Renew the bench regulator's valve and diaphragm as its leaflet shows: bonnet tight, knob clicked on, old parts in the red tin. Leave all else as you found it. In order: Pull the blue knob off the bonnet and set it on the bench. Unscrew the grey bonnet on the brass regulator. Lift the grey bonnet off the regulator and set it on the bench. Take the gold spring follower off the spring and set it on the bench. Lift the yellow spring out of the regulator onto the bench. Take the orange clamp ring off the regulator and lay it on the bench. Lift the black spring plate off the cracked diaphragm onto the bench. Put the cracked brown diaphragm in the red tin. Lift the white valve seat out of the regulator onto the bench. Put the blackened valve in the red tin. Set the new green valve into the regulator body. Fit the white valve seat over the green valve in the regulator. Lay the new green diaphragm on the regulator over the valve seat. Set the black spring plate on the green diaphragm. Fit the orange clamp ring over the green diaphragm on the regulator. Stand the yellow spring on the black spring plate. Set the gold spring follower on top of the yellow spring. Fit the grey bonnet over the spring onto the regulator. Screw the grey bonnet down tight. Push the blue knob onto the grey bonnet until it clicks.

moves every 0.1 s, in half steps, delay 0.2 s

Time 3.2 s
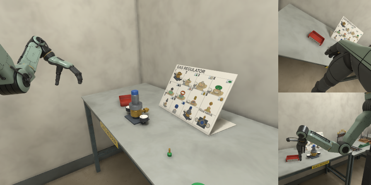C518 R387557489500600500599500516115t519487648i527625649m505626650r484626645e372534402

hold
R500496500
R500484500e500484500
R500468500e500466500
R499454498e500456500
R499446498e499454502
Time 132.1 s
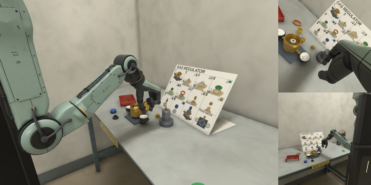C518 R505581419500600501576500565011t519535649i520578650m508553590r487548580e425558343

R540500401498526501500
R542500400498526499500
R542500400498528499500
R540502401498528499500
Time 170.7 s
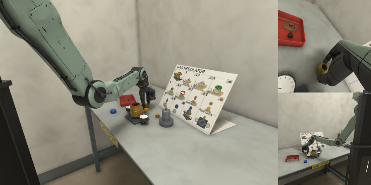C518 R505603489500600500547500588022t519527648i520584649m508552587r487549578e451546386

Rt500507500i501493500
Rt500510500i501490500
Rt500510500i501494500
Rt500503500i501495500
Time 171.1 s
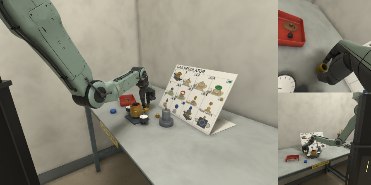C518 R505603490500600500547500588016t519531649i520581650m508552590r487548580e451546386

Rt500500499i500497499m500500499
Rt501503498i501493498m500500497r500500498
Rt501509497i501490497m500499496r500500496
Rm500500496
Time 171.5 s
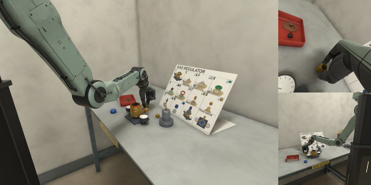C518 R505603489500600500547500588012t519533649i521577650m508552589r487548579e451546386

R500496500t501510498m500500496r500500496
R500488500t501509498m500500496r500500497
R500472500m500500496r500500497
R497446497m500500496r500501497
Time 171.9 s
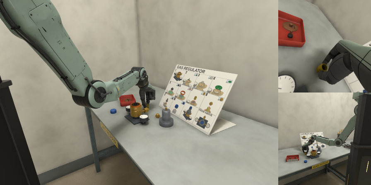C518 R505602490500600500547500588010t520535648i521576650m508552584r487548574e451546386

R495420491
R486408475m500500496r500501497
R477408457
R467422437m500501497r500501497
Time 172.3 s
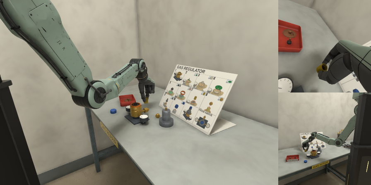C518 R504589488501600501547499588011t520535648i521576650m509552580r487549571e451546386

R459440424
R452462414
R453482412m500501499r499501499
R462506428
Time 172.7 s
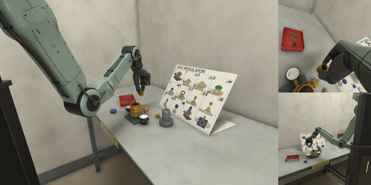C518 R496573474501600501547498588011t520535648i521576650m509553576r487550568e447550378

R473522452
R486522475
R496514493
R500506500
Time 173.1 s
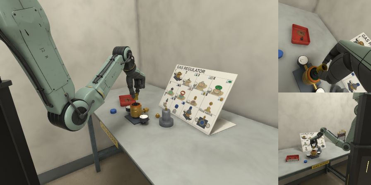C518 R489575460501600501547499588011t520535648i521576650m509554575r486551567e439555365

hold
hold
R499502496
R497506497
R498510499
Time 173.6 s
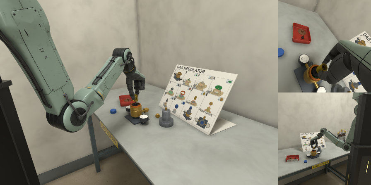C518 R489576460500600500547500588011t520535648i521576650m509554575r486551567e439555364

R498514499
R499518498
R500520500
hold
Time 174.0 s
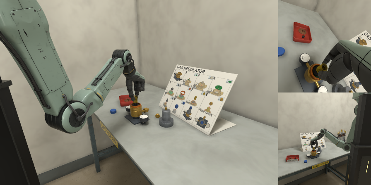C518 R488578460500600500547500588011t520535648i521576650m509554575r486551567e438556363

R500508500
hold
hold
R500498500
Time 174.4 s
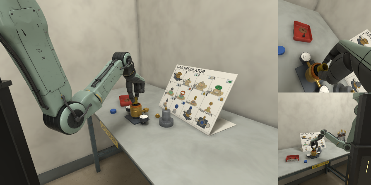C518 R488580460500600500547499588012t520534648i521576650m509554575r486551567e437556362

R500494500
R503494503
R504494505
hold
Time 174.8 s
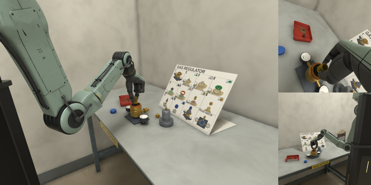C518 R488580460500600500547500588012t520534648i521576650m509554575r486551567e437556362

R500500500
R500506500
R500508500
R500508500
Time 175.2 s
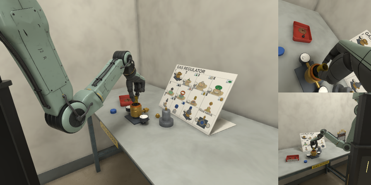C518 R488579460500600500547500588012t520534648i521576650m509554575r486551567e438555363

R500508500
R499508498
R499506498
R500504500
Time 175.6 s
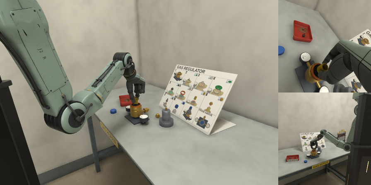C518 R489581460500600500547500588012t520534648i521576650m509554575r486551567e438556363

hold
hold
Rt501507499i501494499
Rt500502500i500498500
